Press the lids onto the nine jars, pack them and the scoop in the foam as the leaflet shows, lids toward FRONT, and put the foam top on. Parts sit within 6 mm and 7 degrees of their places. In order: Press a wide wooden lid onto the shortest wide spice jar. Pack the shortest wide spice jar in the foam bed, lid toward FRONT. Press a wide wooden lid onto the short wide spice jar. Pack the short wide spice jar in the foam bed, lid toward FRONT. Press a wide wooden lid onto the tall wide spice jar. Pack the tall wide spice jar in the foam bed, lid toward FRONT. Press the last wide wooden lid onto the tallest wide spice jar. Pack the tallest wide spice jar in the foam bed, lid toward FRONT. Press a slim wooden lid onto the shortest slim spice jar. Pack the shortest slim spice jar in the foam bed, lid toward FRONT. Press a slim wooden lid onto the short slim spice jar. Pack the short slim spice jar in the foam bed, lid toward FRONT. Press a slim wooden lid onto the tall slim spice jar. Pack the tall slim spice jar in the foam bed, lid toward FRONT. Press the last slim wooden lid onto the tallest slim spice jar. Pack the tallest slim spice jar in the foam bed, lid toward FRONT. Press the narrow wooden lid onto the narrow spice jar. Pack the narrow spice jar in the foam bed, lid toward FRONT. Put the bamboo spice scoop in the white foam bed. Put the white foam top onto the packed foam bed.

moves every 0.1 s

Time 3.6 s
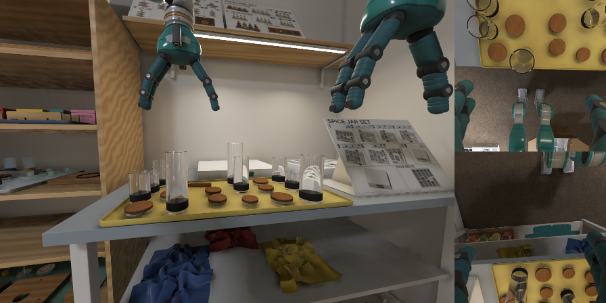C504 R554484303500600500401500485126t500425646i512574647m488574647e623441275 L473478335500600500599500515126t500575645i512426647m488426647e417431288

hold
R500496500 L500496500e500502502
R500488500501500500500e500499505 L500488499e499503504
R500480500e500498508 L500479499501500500500e500499505
R501477500e499495509 L500475500e502494503
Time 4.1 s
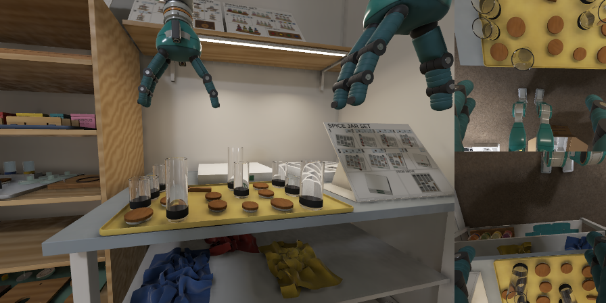C504 R554483302499600501401500485126t500425646i512574647m488574647e623446277 L473476334500600501599500515126t500575645i512426647m488426647e417437289

R501476500e498492508 L500476500e504491502
R500481500e497492507 L500482500e504490501
R499490500500500499500e497501509 L500492501e503497502
R500499501e496508510 L500501502499500500500e503506502
R500502501499500500500e497508506
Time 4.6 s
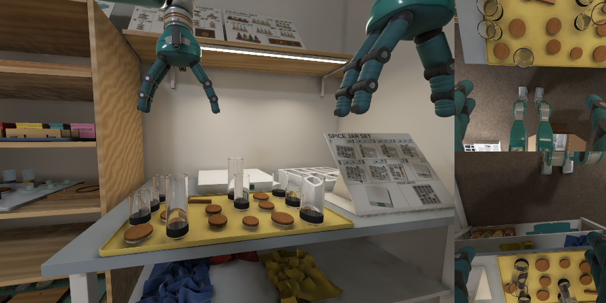C504 R555486301500600500401500485126t500425646i512574647m488574647e622454280 L473480334500600499599500515126t500575645i512426647m488426647e419444288

Re499503502 L500499500
hold
hold
hold
R498500502501501501500
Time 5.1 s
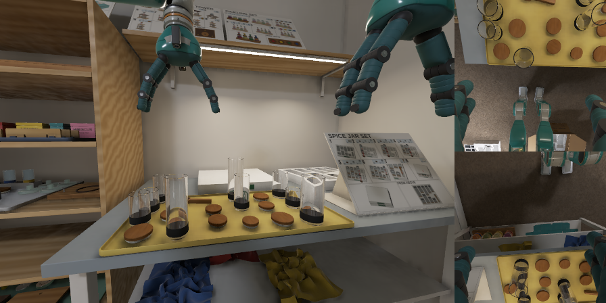C504 R554486301499600500401499485126t500425646i512574647m488574647e622454280 L473480334500600499599500515126t500575645i512426647m488426647e419444289

R495501504501504502500
R492502507502507503500e500498500
R489503511502510505500e500496499
R485502514503512508500e499497500
R482503518504515510500e499497500
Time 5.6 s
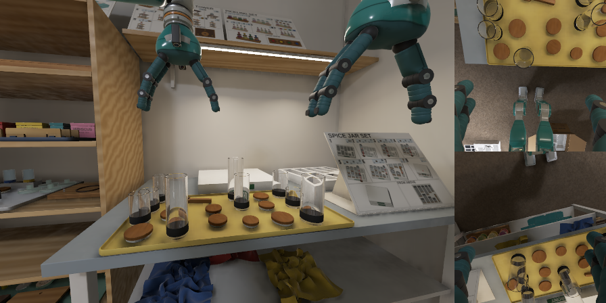C504 R548487307490599505401490503126t500425646i512574647m488574647e621453281 L473479334500600500599500515126t500575645i512426647m488426647e419444289

R479504521504518511500e500497500
R477503525504520513500e498496501
R476501529505522515500e499496500
R476500532505524517500e499495499
R476499535504525519500e498495500
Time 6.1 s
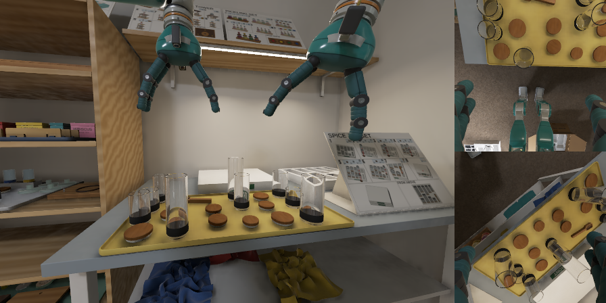C504 R534488323469593521416463541126t500425646i512574647m488574647e620451282 L473479334500600499599500515126t500575645i512426647m488426647e419444289

R477496538504525521500e500496499
R478494539504524522500e499494499
R480492540504524524500e499495499
R482490540503523526500e500495498
R485488539502521527500e499493498
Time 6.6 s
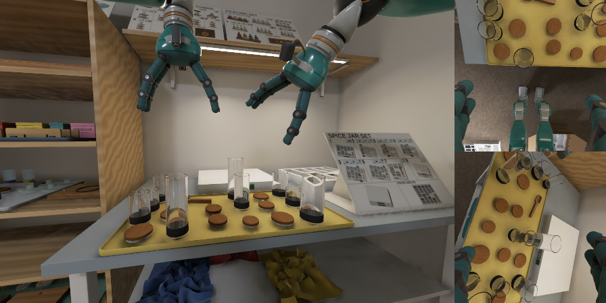C504 R523483345447572545465434566126t500425646i512574647m488574647e619449282 L473479334500600500599500515126t500575645i512426647m488426647e419444289

R488485536502519527500e499493498
R490483532501516528500e500493497
R492483528500513529500e500493497
R495482524499510529500e500496498
R497482518498506528500e500494497
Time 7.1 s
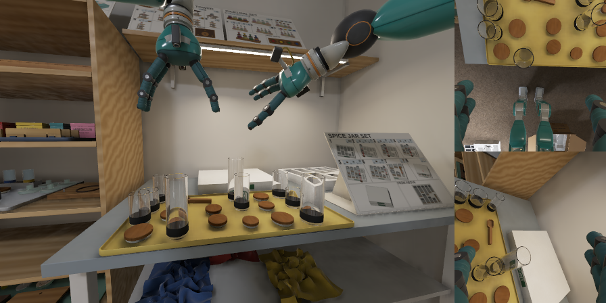C504 R518473361430540560520431569126t500425646i512574647m488574647e618445281 L473479334500600500599500515126t500575645i512426647m488426647e419444289

R499483513497503527500e500494497
R500484507496500525500e500495497
R501486502495497523500
R502488498494495521500
R503489495494493519500
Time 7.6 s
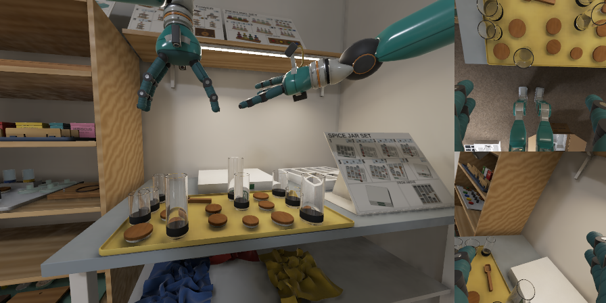C504 R518465363417512554543452576126t500425646i512574647m488574647e618441279 L473479334500600500599500515126t500575645i512426647m488426647e419444289

R504492491493492517500
R505495489492491515500
R505496488492491512500
R505497487492491510500e500497498
R505498487493491508500e499495498
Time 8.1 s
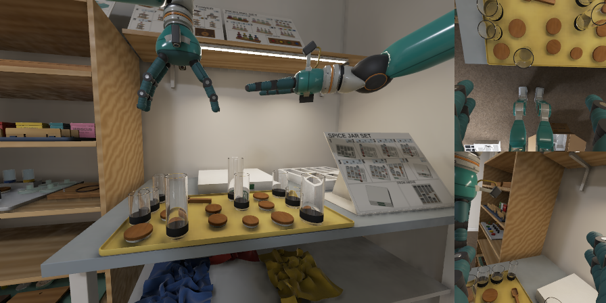C504 R520462357408498539538474589126t500425646i512574647m488574647e619440278 L473479334500600500599500515126t500575645i512426647m488426647e419444289

R504499489494492507500e499496499
R504500491494493505500e500498499
R503500492495495504500e500498499
R503501494497496503500
R501500496
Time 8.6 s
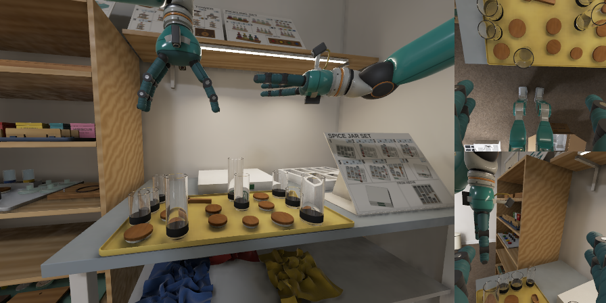C504 R522462352405493530530485594126t500425646i512574647m488574647e619439277 L473479334500600500599500515126t500575645i512426647m488426647e419444289

R500500499499499500500
R500500500
hold
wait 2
B501499500
B502496501
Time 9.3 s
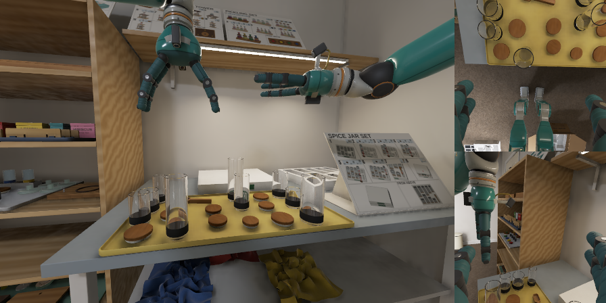C504 R522462352405494529530486594126t500425646i512574647m488574647e619439277 L473479334500600500599500515126t500575645i512426647m488426647e419444289

B502493503
B503491504
B505488505
B507485506
B508482507
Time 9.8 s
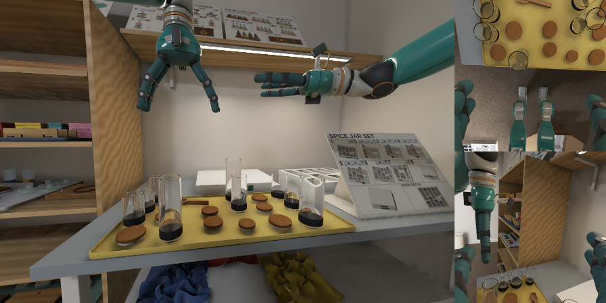C504 R522462352405494529530486594126t500425646i512574647m488574647e618439276 L473479334500600500599500515126t500575645i512426647m488426647e418444288

B508480507
B509478508
B510476510
B511473511
B512471511
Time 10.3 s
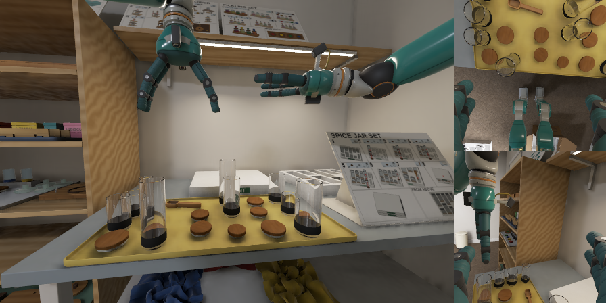C504 R522462352405494529530486594126t500425646i512574647m488574647e618439276 L473479334500600500599500515126t500575645i512426647m488426647e418444288

B513469512
B514468513
B514467513
B515465513
B515464514
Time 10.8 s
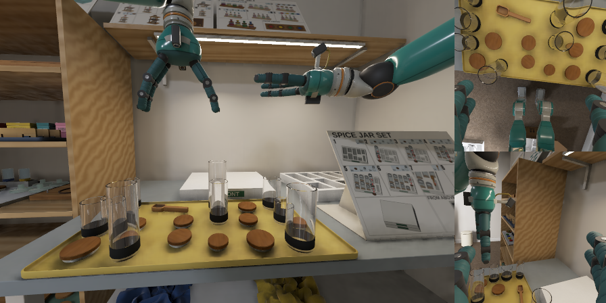C504 R522462352405494529530486594126t500425646i512574647m488574647e617439275 L473479334500600500599500515126t500575645i512426647m488426647e418444288

B516463515
B516462515
B516461515
B516461515
B517461515
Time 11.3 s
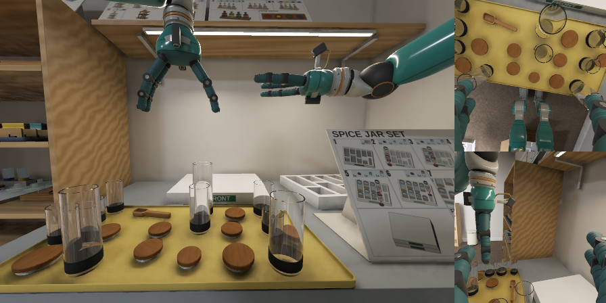C504 R522462352405494529530486594126t500425646i512574647m488574647e617439275 L473479334500600500599500515126t500575645i512426647m488426647e417444288

B517462515
B517462515
B516462515
B516463515
B515464514
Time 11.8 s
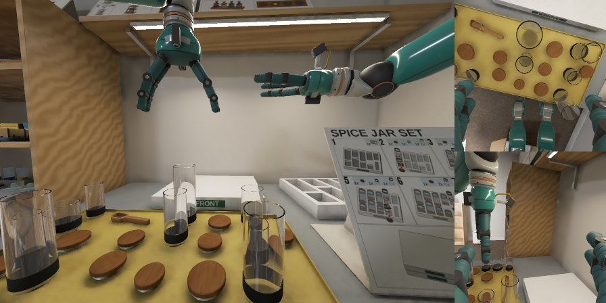C504 R522462352405493529530486594126t500425646i512574647m488574647e617439275 L473479334500600500599500515126t500575645i512426647m488426647e417444288

B515465514
B514466513
B514467513
B513469512
B512471511
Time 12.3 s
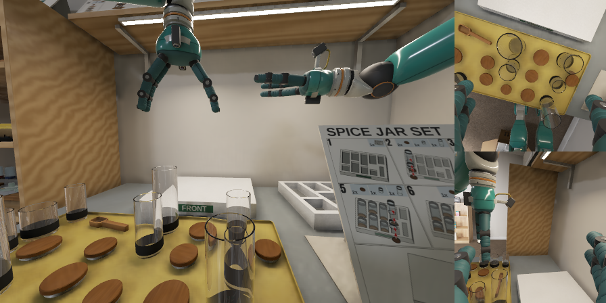C504 R522462352405494529530486594126t500425646i512574647m488574647e619439277 L473479334500600500599500515126t500575645i512426647m488426647e419444289

B511473510
B511475510
B510477509
B509479508
B507482507
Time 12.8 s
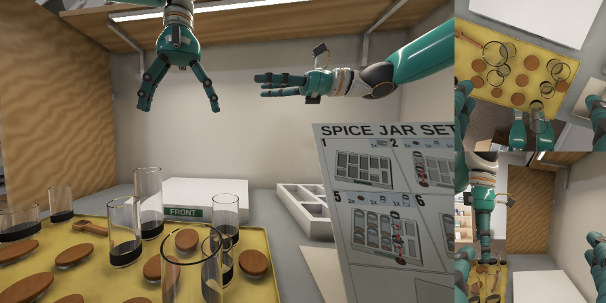C504 R522462352405494529530486594126t500425646i512574647m488574647e618439276 L473479334500600500599500515126t500575645i512426647m488426647e418444288

B506485506
B505487505
B504490504
B503493503
B502496502
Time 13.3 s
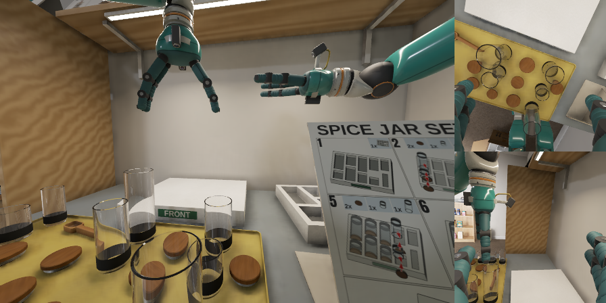C504 R522462352405493529530486594126t500425646i512574647m488574647e619439277 L473479334500600500599500515126t500575645i512426647m488426647e419444288

hold
hold
hold
hold
hold
L500507499500507500500t500492500i500509500m500509500e497500499
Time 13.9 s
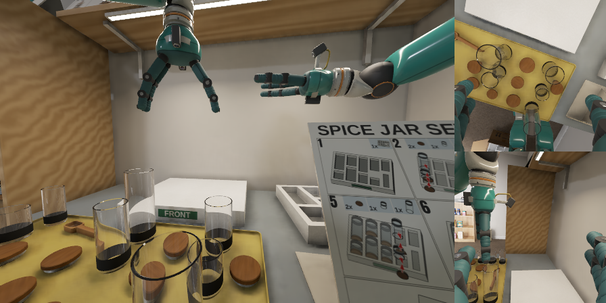C504 R522462352405494529530486594126t500425646i512574647m488574647e619439277 L473479334500600500599500515126t500575645i512426647m488426647e419444289

L499515498500515500500t500488500i500512500m500512500e493499497
L499524496500524501500t500489500i500511500m500511500
L499531495500531501500t500491499i500511499m500511499
L499535495501536500500t500493500i500511500m500511500
L499536495501538500500t500494500i500511500m500511500
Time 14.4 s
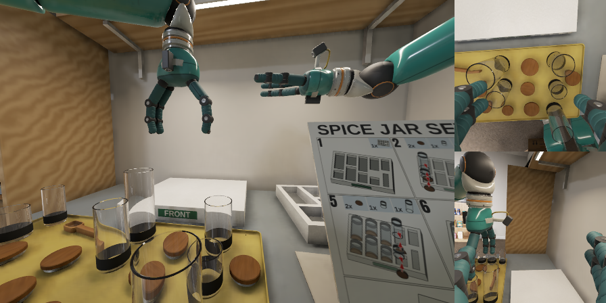C504 R522462352405494529530486594126t500425646i512574647m488574647e619439277 L473493332499600501594501467099t500560646i512444647m488444647e414449289

L499535495500537501500t500494500i500512500m500512500
L499533495500534501500t500493500i500505500m500505500
L499525496500525500500t500492500i500505500m500505500
L499518498500517500500t500492500i500503500m500503500
L500509499500509500500t500499500i500504500m500504500
